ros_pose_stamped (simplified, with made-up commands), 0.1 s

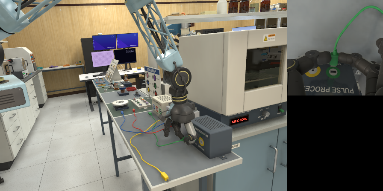R 660 -348 898, 10 0 -99, 25 97 2, 12, tips 0 -20 157, 30 96 176, 0 15 160, -30 95 176. Camera 100 -828 1308, 59 76 -27, 78 -62 -8
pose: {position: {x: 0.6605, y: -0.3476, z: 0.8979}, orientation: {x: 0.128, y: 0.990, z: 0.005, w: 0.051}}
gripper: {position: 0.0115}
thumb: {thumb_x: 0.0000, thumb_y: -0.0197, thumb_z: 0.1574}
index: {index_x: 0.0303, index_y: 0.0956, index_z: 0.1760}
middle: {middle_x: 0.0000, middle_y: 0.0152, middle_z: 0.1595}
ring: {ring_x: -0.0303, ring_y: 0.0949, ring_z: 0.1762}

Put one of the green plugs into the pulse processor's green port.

pose: {position: {x: 0.6628, y: -0.3478, z: 0.8977}, orientation: {x: 0.129, y: 0.990, z: 0.004, w: 0.051}}
gripper: {position: 0.0003}
thumb: {thumb_x: 0.0000, thumb_y: -0.0027, thumb_z: 0.1474}
index: {index_x: 0.0303, index_y: 0.0954, index_z: 0.1761}
middle: {middle_x: 0.0000, middle_y: -0.0120, middle_z: 0.1422}
ring: {ring_x: -0.0303, ring_y: 0.0945, ring_z: 0.1763}
